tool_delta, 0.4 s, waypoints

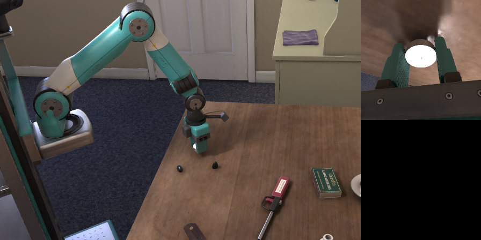R -32 874 1173, 0 100 0, 41 0 -91, 37. Camera 1659, -6 54 84, 99 11 0

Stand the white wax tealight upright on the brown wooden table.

R500500522500500500498
